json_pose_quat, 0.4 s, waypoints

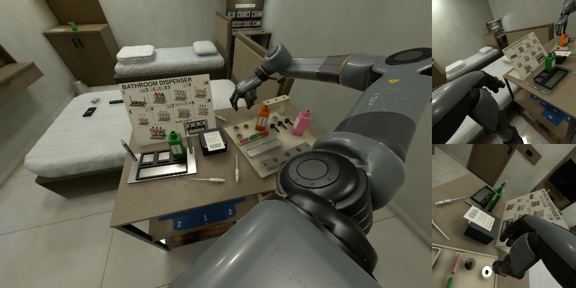R 483 -492 192, 1 1 -100, 55 84 1, 41, tips 17 18 124, 26 76 125, 6 75 124, -13 40 67. L 617 356 304, -16 -30 -94, -68 72 -11, 96, tips 17 13 122, 29 -106 123, 6 -107 125, -18 -107 121. Base. Head -38 48. Camera 112 -49 565, 53 -41 -74, -62 -79 0
{"right": {"position": [0.483, -0.492, 0.192], "rotation": [0.002, 0.286, 0.958, 0.003], "gripper": 0.041, "thumb": [0.017, 0.018, 0.124], "index": [0.026, 0.076, 0.125], "middle": [0.006, 0.075, 0.124], "ring": [-0.013, 0.040, 0.067]}, "left": {"position": [0.617, 0.356, 0.304], "rotation": [0.131, 0.355, -0.919, 0.113], "gripper": 0.096, "thumb": [0.017, 0.013, 0.122], "index": [0.029, -0.106, 0.123], "middle": [0.006, -0.107, 0.125], "ring": [-0.018, -0.107, 0.121]}, "base": [0.000, 0.000, 0.000], "head": [-0.662, 0.837]}

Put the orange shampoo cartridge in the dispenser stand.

{"right": {"position": [0.449, -0.634, 0.181], "rotation": [-0.001, 0.310, 0.951, 0.000], "index": [0.026, 0.075, 0.125]}, "left": {"position": [0.617, 0.355, 0.304]}}
